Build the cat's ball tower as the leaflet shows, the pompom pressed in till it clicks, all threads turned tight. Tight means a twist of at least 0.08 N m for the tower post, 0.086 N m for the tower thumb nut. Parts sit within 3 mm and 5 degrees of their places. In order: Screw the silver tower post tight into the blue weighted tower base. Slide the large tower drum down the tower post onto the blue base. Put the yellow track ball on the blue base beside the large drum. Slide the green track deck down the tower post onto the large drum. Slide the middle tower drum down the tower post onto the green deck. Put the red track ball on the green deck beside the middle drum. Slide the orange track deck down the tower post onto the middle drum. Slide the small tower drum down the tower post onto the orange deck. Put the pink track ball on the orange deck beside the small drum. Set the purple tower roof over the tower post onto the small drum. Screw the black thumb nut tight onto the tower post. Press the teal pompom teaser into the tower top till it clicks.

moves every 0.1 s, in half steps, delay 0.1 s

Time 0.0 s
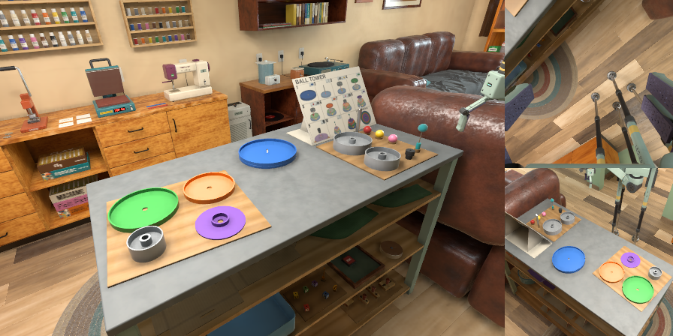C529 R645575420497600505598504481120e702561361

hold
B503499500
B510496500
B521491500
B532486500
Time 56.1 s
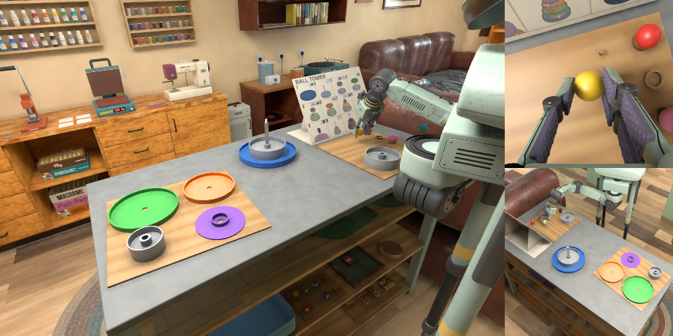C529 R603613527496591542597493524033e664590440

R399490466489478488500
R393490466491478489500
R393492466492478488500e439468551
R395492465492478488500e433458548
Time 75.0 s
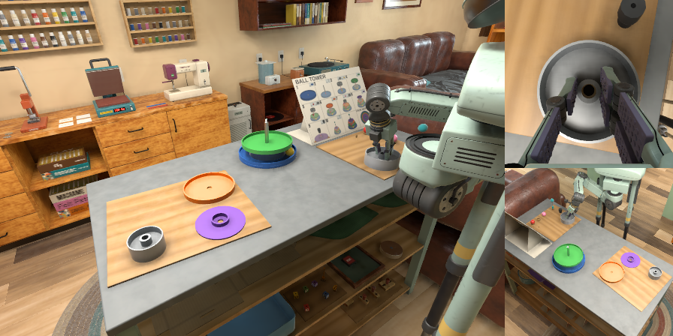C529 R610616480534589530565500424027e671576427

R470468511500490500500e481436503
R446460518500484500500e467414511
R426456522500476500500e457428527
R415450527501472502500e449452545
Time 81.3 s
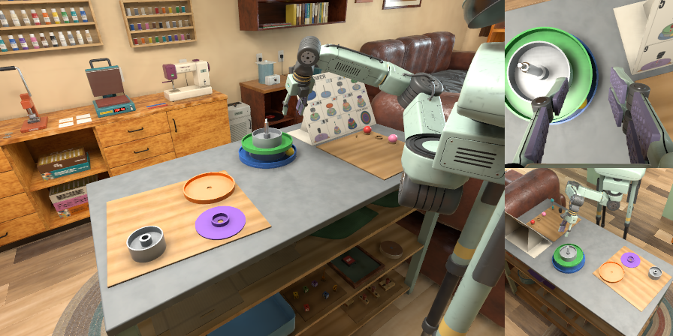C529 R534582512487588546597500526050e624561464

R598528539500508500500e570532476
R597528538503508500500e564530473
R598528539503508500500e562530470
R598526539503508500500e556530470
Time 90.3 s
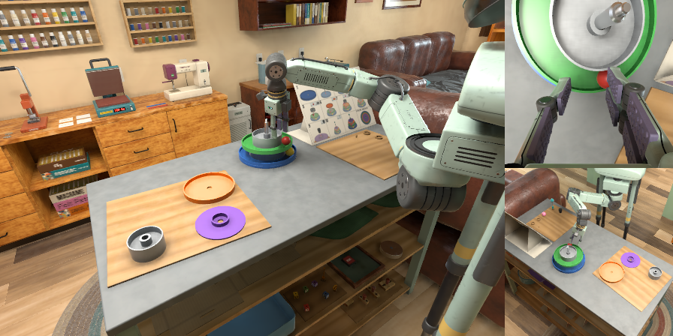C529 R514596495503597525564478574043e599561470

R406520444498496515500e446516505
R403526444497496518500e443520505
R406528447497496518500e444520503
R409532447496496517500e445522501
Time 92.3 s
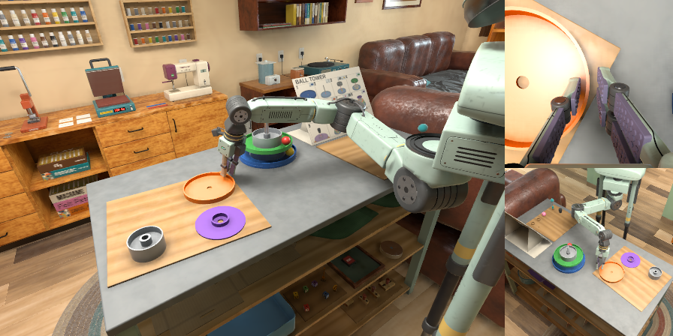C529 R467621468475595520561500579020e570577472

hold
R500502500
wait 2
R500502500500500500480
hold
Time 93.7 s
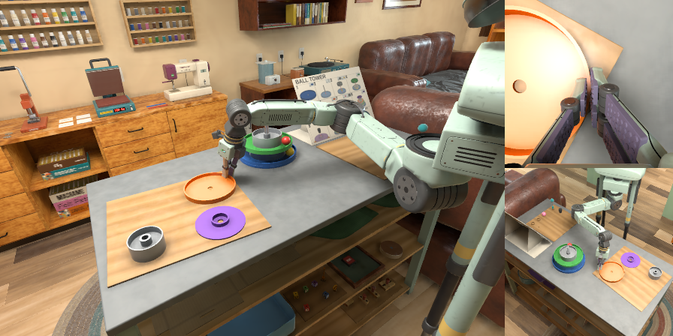C529 R467623468475595520561500579004e570578472

R505464506
R516446515498504501500
R532432530498508501500
R548430543498512501500
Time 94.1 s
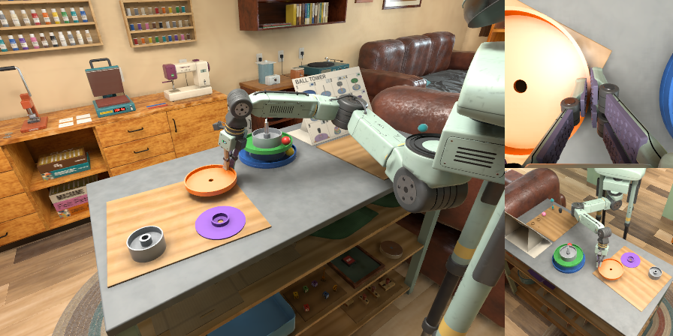C529 R469614470475595520562500578003e572574472

R559432552498514501500e548464500
R563436557499514498500
R564438558499516498500
R566442560498516501500
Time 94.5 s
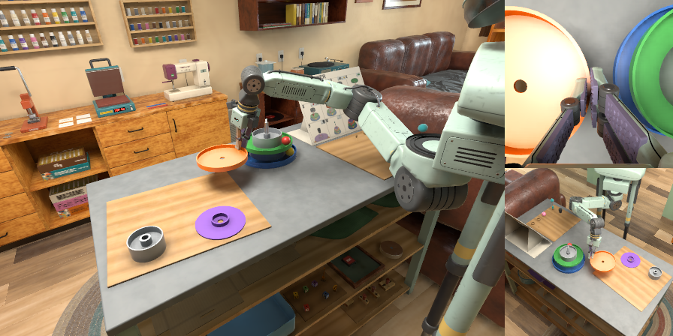C529 R482600482477595522570501572003e581568472

R567444558498516501500e550476496
R567446558500516500500e547474493
R570446561500516500500e543476492
R567450561498516501500e540482491
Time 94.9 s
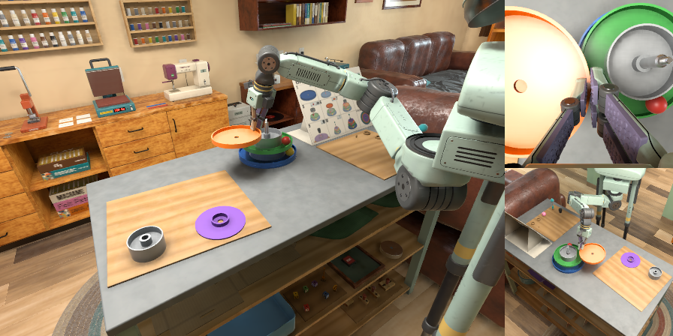C529 R496588494479595524578502563003e592563471

R567452561498518501500e537482491
R570454561500518500500e535482491
R571460563501516502500e533486492
R572468564501518502500e533490492
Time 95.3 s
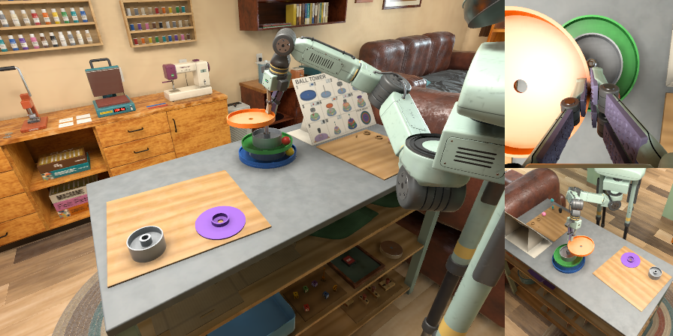C529 R512577508481595526585502552003e600559469

R566486560500516500500e532496494
R555506550500514500500e530506498
R537522534500510500500e527516500
R517528517e518516503
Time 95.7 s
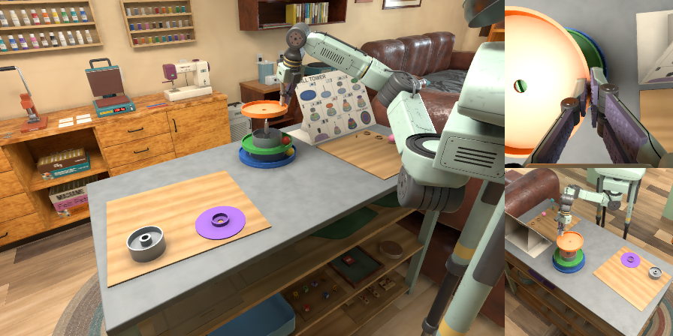C529 R525576519484595528590503543003e607558468

R505522506
R500510500
hold
R502498499500500503500
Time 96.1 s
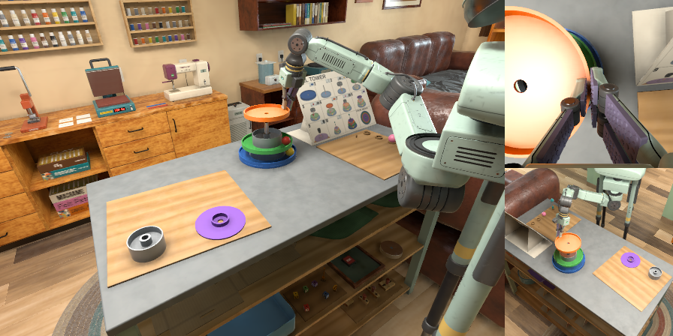C529 R526580521485595528591502542003e609561469

hold
R500500500
R498506501
R497518505
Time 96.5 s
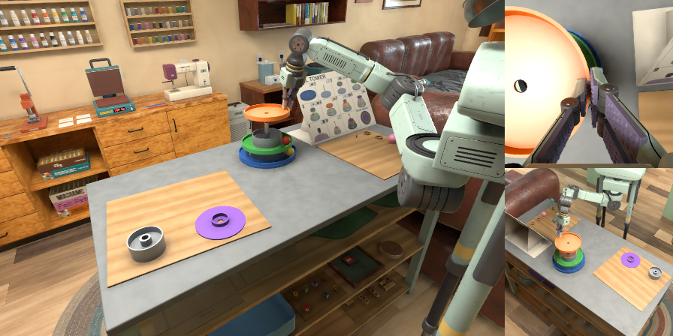C529 R526580521484595528591503542003e610561469

R497526505500500500500
R497530503
R498532501
R501536502
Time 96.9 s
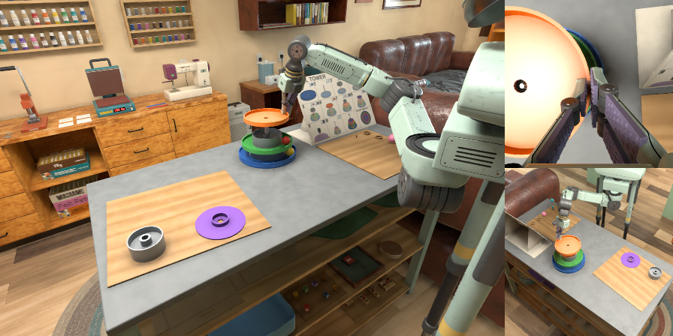C529 R525586522484595528591503542003e610564470

R500542500e513518502
R500552500e515522502
R500552500e514524504
R500538500
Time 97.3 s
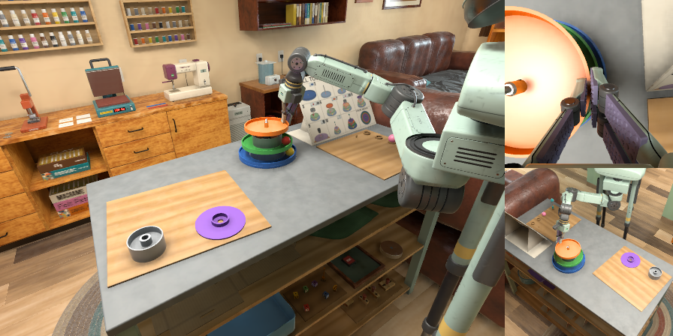C529 R526596522484595528591503542003e613569470

R502520499
hold
R500500500
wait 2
R500500500500500500512
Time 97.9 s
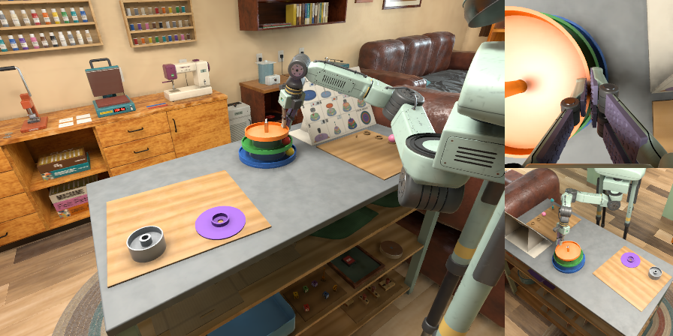C529 R526600522484595528591503542003e614571471

hold
hold
hold
hold
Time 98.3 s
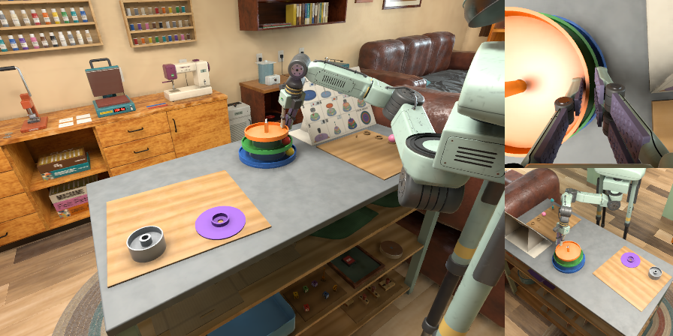C529 R526599522484595528591503542018e614571471

hold
R498496501
R498482501
R500460500
R502438499
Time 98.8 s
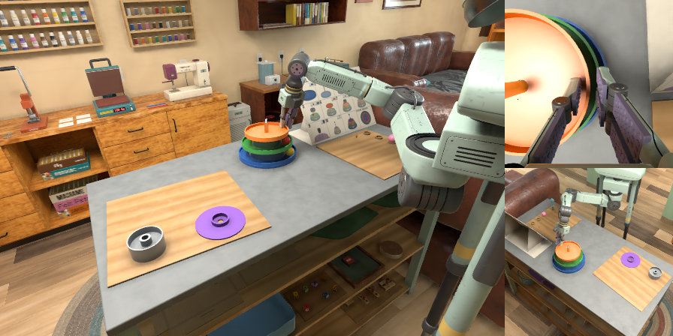C529 R525598522484595528591503542018e613571471

R494436490500498500540
R478446472502494499540e482466492
R462468451503490500540e486474493
R448484429504486502540e485486498
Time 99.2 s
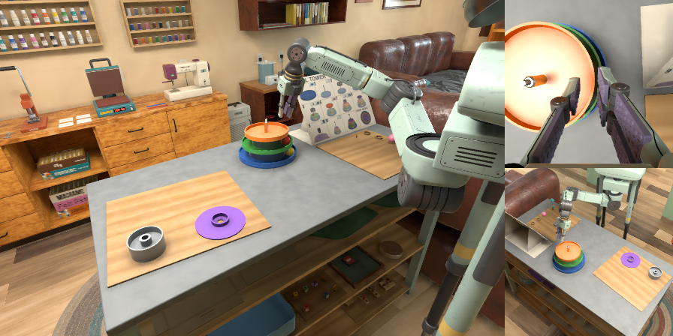C529 R524586519483595528590503544024e610564470

R438500414504484502540e479496503
R434512412504484502540e477500504
R435516413503484503540e473500505
R435516411503482503540e467502505
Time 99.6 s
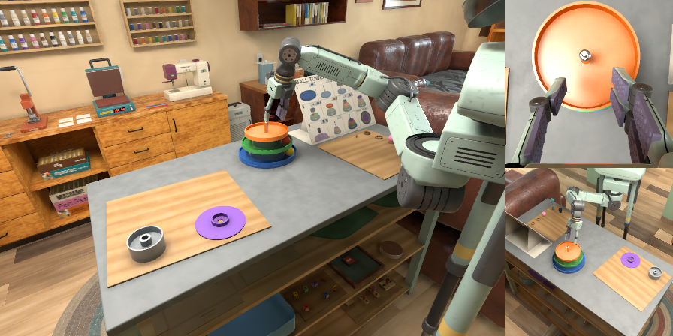C529 R511585502479593529585502553058e606562470

R436516412503482503537e463500503
R436516412503482503500e457500503
R436516412503482503500e452498502
R435516411503482503500e448498501
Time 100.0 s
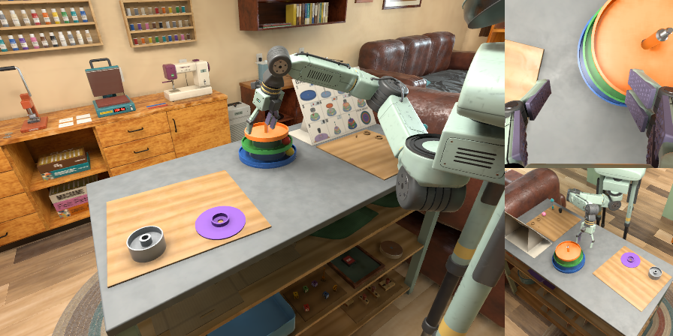C529 R497588483474592529577502564093e598562471

R436516412503482503500e443498499
R436516412503482503500e439500497
R435516411503482503500e435496493
R435516413503484503500e435496490
